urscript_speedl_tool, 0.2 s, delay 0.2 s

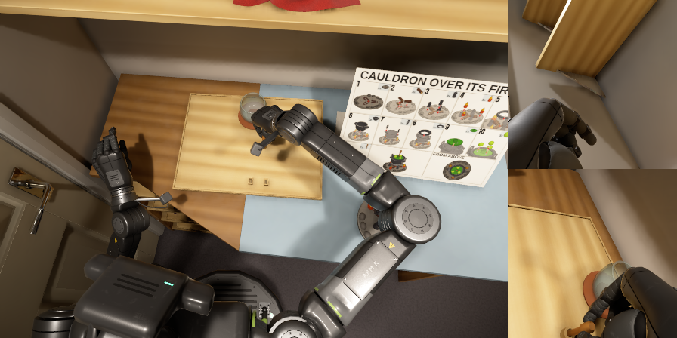R -5 852 443, 0 100 0, -60 0 80, 2, tips 15 33 124, 17 57 125, 7 44 69, -10 40 61, -21 40 55. L -388 774 406, -25 24 94, 9 97 -23, 22, tips 15 -21 124, 15 -72 125, 7 -43 74, -10 -40 66, -22 -39 60. Base. Camera 927, -4 93 37, 100 4 0

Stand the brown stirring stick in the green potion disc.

speedl(in_tool([-0.009, -0.024, -0.086, 0.00, 0.00, 0.00]), a=5) # right
rq_move(255) # right
set_thumb([0.000, 0.000, 0.000]) # right
set_index([0.000, 0.000, 0.000]) # right
set_middle([0.000, 0.000, -0.012]) # right
set_ring([0.000, 0.002, -0.007]) # right
set_little([-0.001, 0.005, -0.007]) # right
speedl(in_tool([0.000, 0.000, 0.000, 0.00, 0.00, 0.00]), a=5) # left
rq_move(196) # left
set_thumb([0.000, 0.000, 0.000]) # left
set_index([0.000, 0.000, 0.000]) # left
set_middle([0.000, 0.000, 0.000]) # left
set_ring([0.000, 0.000, 0.000]) # left
set_little([0.000, 0.000, 0.000]) # left
set_base([0.000, 0.000, 0.00])
